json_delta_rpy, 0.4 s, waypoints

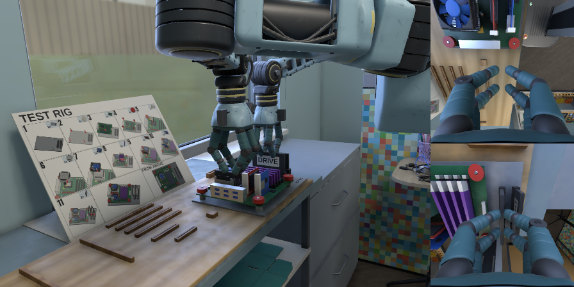R 428 -95 94, 0 -2 -100, 3 -100 2, 0, tips 18 -8 130, 19 8 130, -19 8 131, -19 -8 130. L 375 176 133, -2 2 -100, -100 -3 2, 8, tips 19 12 131, 19 -13 131, -19 -13 131, -19 13 131. Base. Camera -5 783 342, 56 -80 -22, -82 -56 -5

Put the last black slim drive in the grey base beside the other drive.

{"right": {"position": {"x": 0.0, "y": 0.2, "z": -8.1}, "rotation": {"roll": -0.8, "pitch": -0.3, "yaw": -0.5}, "thumb": {"thumb_x": 0.0, "thumb_y": 21.9, "thumb_z": -13.0}, "index": {"index_x": 0.0, "index_y": -33.5, "index_z": -23.8}, "middle": {"middle_x": 0.0, "middle_y": -34.9, "middle_z": -26.0}, "ring": {"ring_x": 0.0, "ring_y": 34.7, "ring_z": -25.1}}, "left": {"position": {"x": -0.1, "y": 0.4, "z": -0.1}, "rotation": {"roll": -0.6, "pitch": -0.2, "yaw": -0.1}, "thumb": {"thumb_x": 0.0, "thumb_y": -0.5, "thumb_z": -0.1}, "index": {"index_x": 0.0, "index_y": 0.7, "index_z": -0.1}, "middle": {"middle_x": 0.0, "middle_y": -0.1, "middle_z": 0.0}, "ring": {"ring_x": 0.0, "ring_y": -0.1, "ring_z": 0.0}}, "base": {"forward": 0.1, "left": -0.1, "turn_left": 0.0}}
